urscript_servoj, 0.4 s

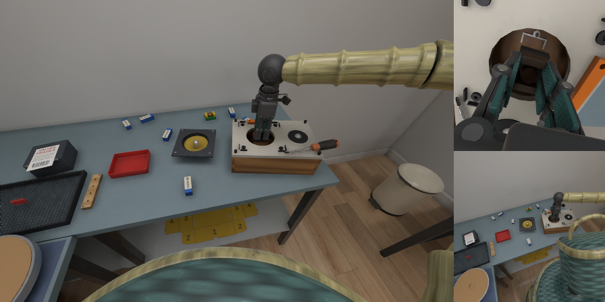R joints 116 39 69 112 -73 -79 -23, 668 -97 126, 0 0 -100, 100 2 0, 31. Torso joints 519. Base. Head 3 46. Camera 131 4 568, 69 4 -72, 6 -100 0
servoj([2.0250, 0.6813, 1.1965, 1.9629, -1.2708, -1.3706, -0.4051])
rq_move(184)
set_torso([0.519])
set_base([0.000, 0.000, 0.0000])
set_head([0.0580, 0.8017])

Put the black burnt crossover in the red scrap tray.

servoj([2.0615, 0.6798, 1.2183, 1.9462, -1.2248, -1.4117, -0.4201])
rq_move(254)
set_torso([0.518])
set_base([0.000, 0.000, -0.0002])
